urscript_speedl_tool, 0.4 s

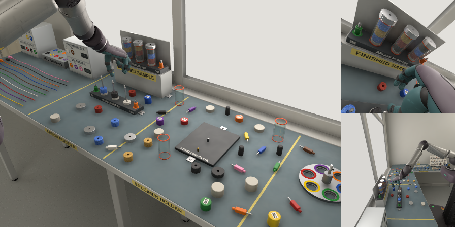R -235 531 1134, -1 100 1, 85 0 53, 38, tips 15 20 124, 24 74 126, 7 73 125, -10 40 66, -21 39 59. Base. Camera 665, -2 55 84, 100 4 0

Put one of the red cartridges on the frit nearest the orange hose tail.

speedl(in_tool([0.016, 0.056, 0.023, 0.00, 0.00, 0.69]), a=5)
rq_move(154)
set_thumb([0.000, 0.000, 0.000])
set_index([0.000, 0.000, 0.000])
set_middle([0.000, 0.000, 0.000])
set_ring([0.000, 0.000, 0.000])
set_little([0.000, 0.000, 0.000])
set_base([0.000, 0.000, 0.000])
